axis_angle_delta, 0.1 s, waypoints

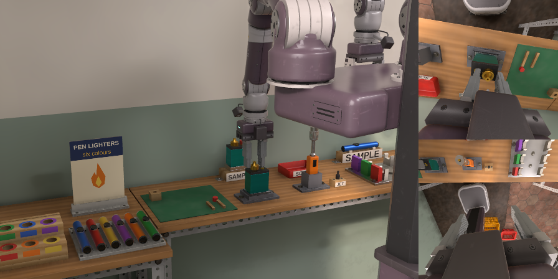R 294 -252 1126, 0 0 -100, 0 -100 0, 94. L 444 4 910, 0 0 -100, 22 98 0, 33. Base. Camera -730 900 1408, 81 -51 -28, -54 -84 0

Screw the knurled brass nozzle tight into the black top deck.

right position: 0.0 0.1 0.0; rotation: -0.60 -0.80 -0.03 0.1
left position: 0.0 0.0 0.0; rotation: -0.01 -0.01 1.00 25.5
base: 0.0 0.0 0.0
